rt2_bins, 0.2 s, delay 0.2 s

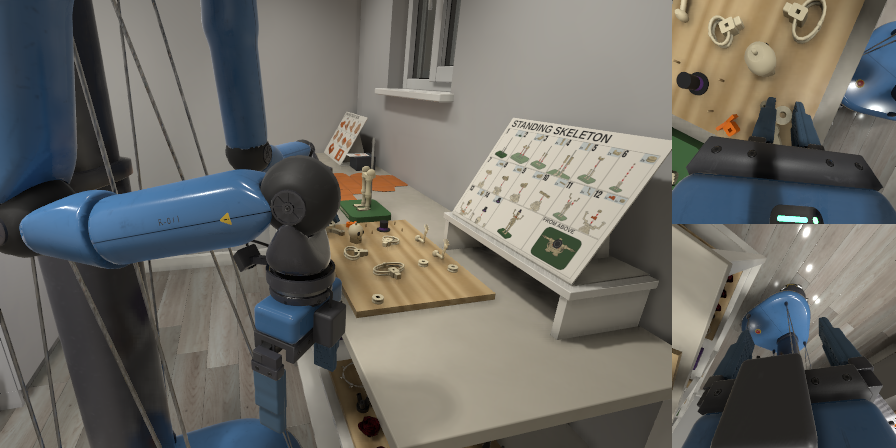R 306 -235 138, -1 0 -100, -38 -92 0, 94. L 241 504 65, 44 -29 -85, -80 -55 -22, 25. Base. Camera 381 -577 466, -11 93 -35, 99 12 2

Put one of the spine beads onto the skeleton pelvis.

0 128 128 128 128 128 128 0 129 144 132 154 134 82 255 128 128 128
